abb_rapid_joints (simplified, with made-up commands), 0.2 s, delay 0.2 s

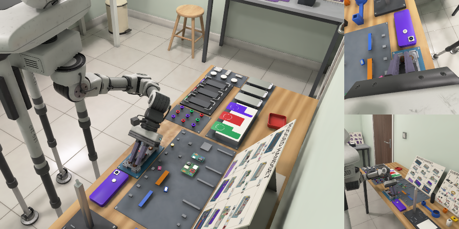R joints -73 65 80 135 73 79 38, 555 -113 43, -11 -70 -70, -99 16 0, 15. Torso joints 491. Base. Camera 918 -726 870, -26 71 -65, 93 37 3
MoveAbsJ [-72.8,64.7,80.2,134.6,73.4,78.8,38.5], v10, fine, tool0;
g_MoveTo 15.2;
Set_torso [490.6];
Set_base [0.0,0.0,0.0];

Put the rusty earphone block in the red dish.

MoveAbsJ [-73.3,64.0,81.6,134.6,74.5,78.5,39.1], v30, fine, tool0;
Set_base [-0.2,-0.2,0.0];
